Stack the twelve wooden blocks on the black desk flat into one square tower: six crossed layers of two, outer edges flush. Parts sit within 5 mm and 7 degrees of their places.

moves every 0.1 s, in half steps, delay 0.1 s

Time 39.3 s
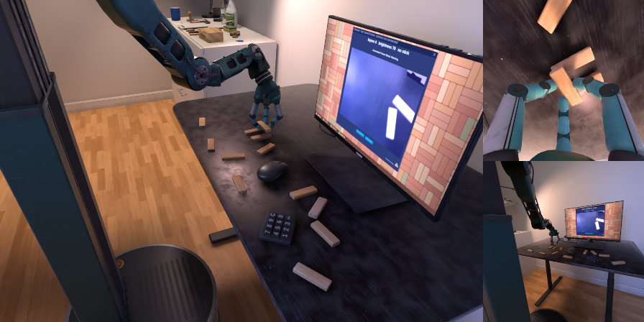C534 R522628503500600500419500558029t500479651i522513652m482510651e464567464

R500512500
hold
hold
hold
Rt500501500i493496498
Rt500497501i498499499m498501501
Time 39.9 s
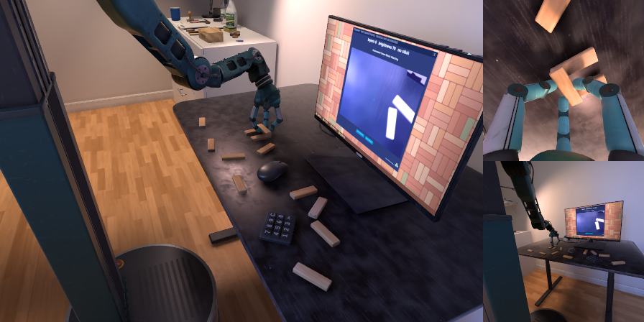C534 R522630503500600500419500558029t500479651i523513652m482510651e464567464

Rt500491502i503502500m493504502
Rt500490501i504503500m491505502
Rt500492501i505503500m491505501
Rt500497500i503502500m495503500
Rm498501500
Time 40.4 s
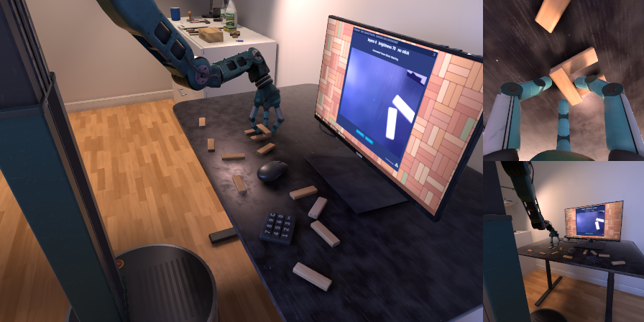C534 R522630503500600500419500558046t500469652i527516652m473516652e464567464

hold
R500484496500502500500
R501458490500504500500
R508448467500510500500
R518456435500520500500i499500500
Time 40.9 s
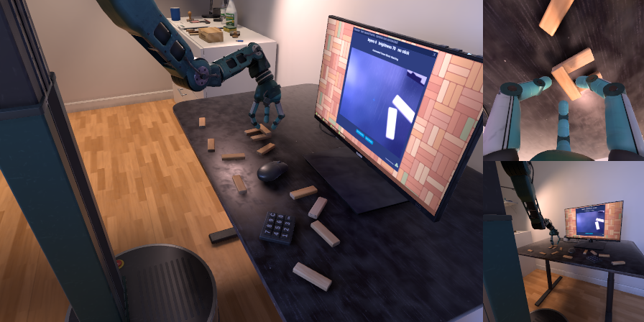C534 R522624502500600501420500560047t500469652i528516652m472516652e464567463

R524470410500526500500
R528482400498526500500
R528492400498526500500
R528496400498526500500
R526498400500526500500
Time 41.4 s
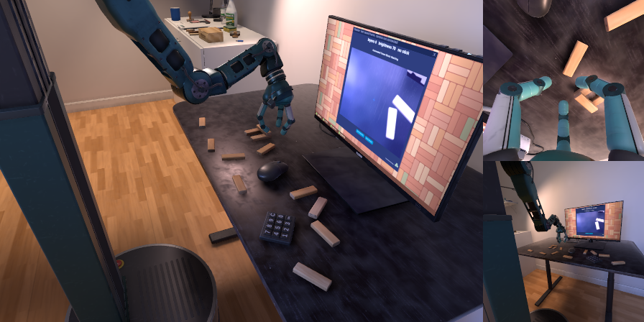C534 R529618476501600500437500577047t500469652i527516652m472516652e465572452

R526498400500528500500
R528500400498528500500
R528500402498526500500
R528498400500526500500
R528498400500526500500
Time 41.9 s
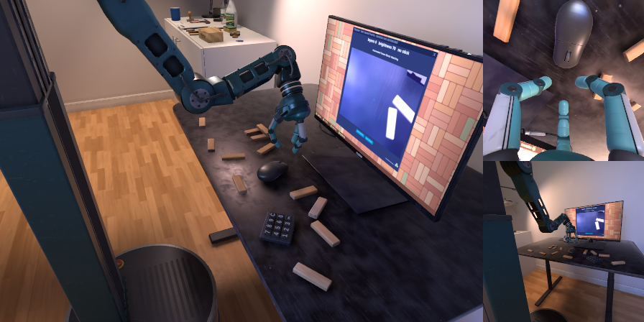C534 R536618449500600500458500591047t500469652i527516652m472516652e469574441

R528498400498526500500
R526498400498528500500
R526498400498528500500
R528500400500526500500
R528502402500526500500
